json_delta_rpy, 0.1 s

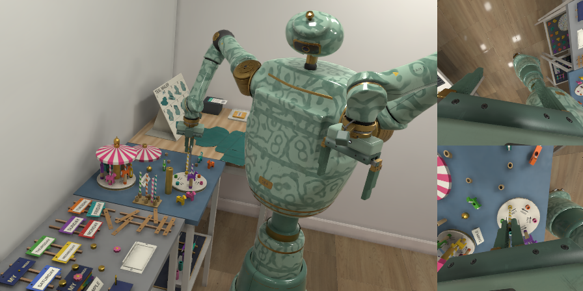R 52 -536 140, 1 0 -100, -69 72 -1, 7. L 299 350 502, 0 0 -100, 0 -100 0, 110. Base. Camera 1086 779 948, -61 -67 -42, -76 64 11

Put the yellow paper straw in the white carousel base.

{"right": {"position": {"x": 0.2, "y": 0.1, "z": -3.5}}}
